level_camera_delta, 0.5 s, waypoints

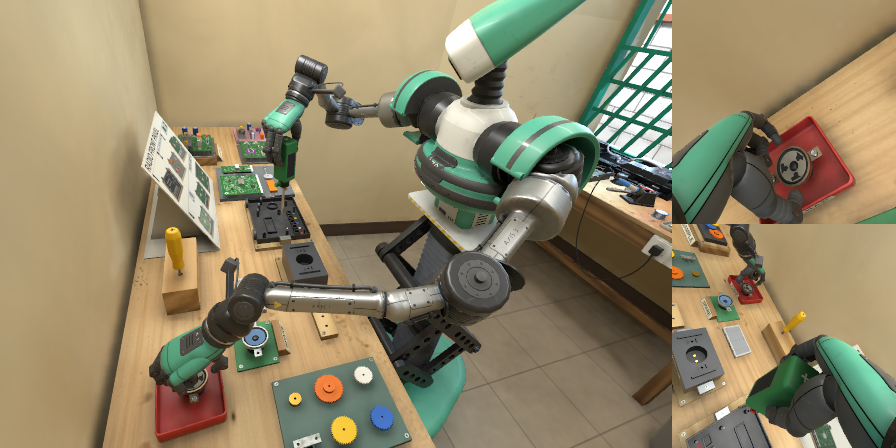R -90 346 792, 0 100 0, -58 0 -81, 36, tips 15 19 124, 23 70 125, 7 70 125, -10 43 56, -22 42 51. L -187 579 345, 0 100 6, 93 -2 36, 40, tips 15 -8 116, 15 -85 118, 6 -43 68, -10 -41 60, -22 -40 54. Base. Camera 630, 7 55 83, 99 -12 0

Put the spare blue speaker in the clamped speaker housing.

R500499500500500500485t504537487i498481494m499483493r500499500l500500500 L545475550497482499501t500500501i500500500m500500506r500500504l500500504 B500500500
